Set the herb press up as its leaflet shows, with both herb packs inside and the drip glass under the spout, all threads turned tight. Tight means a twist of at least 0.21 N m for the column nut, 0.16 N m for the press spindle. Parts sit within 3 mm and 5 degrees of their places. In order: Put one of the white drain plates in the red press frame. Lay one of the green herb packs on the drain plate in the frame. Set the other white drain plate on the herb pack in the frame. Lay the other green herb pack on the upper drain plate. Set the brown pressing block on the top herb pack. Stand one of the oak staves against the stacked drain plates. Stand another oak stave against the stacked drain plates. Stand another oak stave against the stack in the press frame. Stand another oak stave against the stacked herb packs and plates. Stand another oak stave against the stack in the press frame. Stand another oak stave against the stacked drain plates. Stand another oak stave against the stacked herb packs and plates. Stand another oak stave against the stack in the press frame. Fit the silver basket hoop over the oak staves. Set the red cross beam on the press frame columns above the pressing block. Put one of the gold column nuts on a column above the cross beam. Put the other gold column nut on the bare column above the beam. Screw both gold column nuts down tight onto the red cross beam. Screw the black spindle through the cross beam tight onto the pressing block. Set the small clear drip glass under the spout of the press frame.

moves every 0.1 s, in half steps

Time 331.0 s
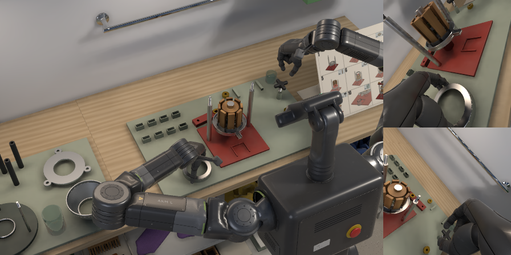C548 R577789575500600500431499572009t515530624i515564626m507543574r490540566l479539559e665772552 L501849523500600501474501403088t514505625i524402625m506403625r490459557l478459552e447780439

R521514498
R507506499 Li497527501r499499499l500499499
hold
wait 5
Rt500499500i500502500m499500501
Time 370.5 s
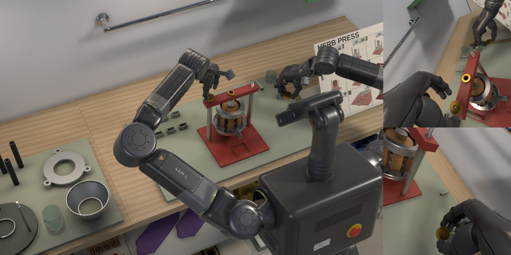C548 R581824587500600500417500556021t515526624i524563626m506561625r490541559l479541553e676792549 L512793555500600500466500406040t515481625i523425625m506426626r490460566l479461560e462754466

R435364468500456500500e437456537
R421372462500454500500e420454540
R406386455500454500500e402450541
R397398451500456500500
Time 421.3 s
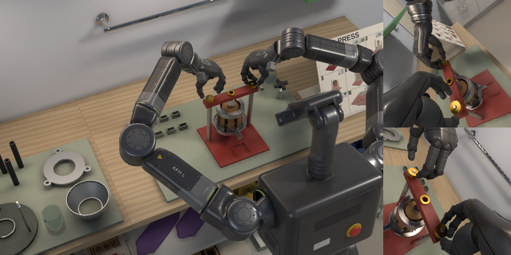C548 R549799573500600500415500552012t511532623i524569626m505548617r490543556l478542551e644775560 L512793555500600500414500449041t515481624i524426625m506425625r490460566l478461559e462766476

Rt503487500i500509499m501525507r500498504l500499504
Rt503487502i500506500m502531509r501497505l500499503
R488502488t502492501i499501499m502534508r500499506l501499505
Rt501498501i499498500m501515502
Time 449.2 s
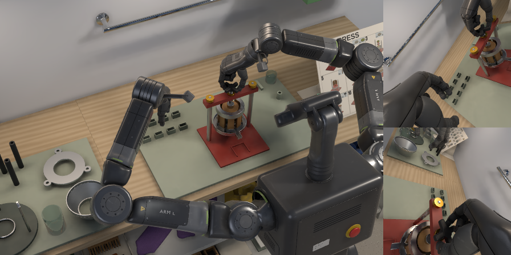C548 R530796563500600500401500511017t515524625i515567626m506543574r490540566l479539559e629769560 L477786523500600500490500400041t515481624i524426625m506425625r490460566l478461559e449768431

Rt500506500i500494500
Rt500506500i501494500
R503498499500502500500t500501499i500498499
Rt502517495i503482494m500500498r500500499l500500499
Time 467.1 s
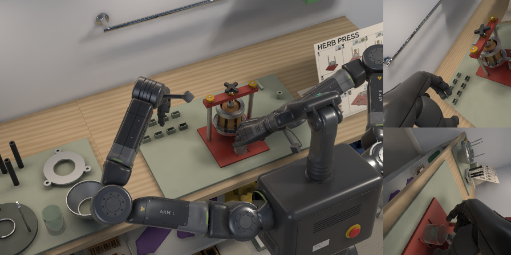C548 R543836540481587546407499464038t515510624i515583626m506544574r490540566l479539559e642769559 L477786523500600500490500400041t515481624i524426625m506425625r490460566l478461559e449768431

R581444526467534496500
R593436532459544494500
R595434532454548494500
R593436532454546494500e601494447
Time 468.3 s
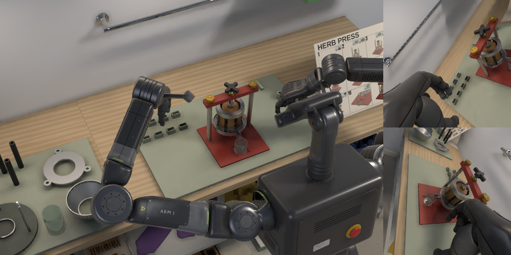C548 R578813550500600501402500518038t515510624i515583626m506544574r490540566l479539559e680767541 L477786523500600500490500400041t515481624i524426625m506425625r490460566l478461559e449768431

R501498498
hold
hold
R499498497
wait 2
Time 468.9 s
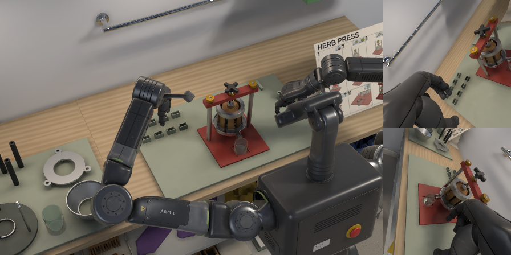C548 R577813549500600501402500518038t515510624i515583626m506544574r490540566l479539559e679767541 L477786523500600500490500400041t515481624i524426625m506425625r490460566l478461559e449768431

hold
hold
hold
hold
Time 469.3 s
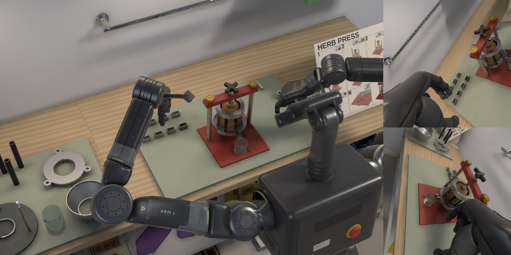C548 R577813549500600501402500518038t515510624i515583626m506544574r490540566l479539559e679767541 L477786523500600500490500400041t515481624i524426625m506425625r490460566l478461559e449768431

hold
hold
hold
hold
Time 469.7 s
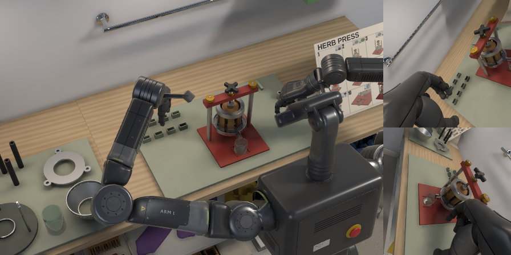C548 R577813549500600501402500518038t515510624i515583626m506544574r490540566l479539559e679767541 L477786523500600500490500400041t515481624i524426625m506425625r490460566l478461559e449768431

done
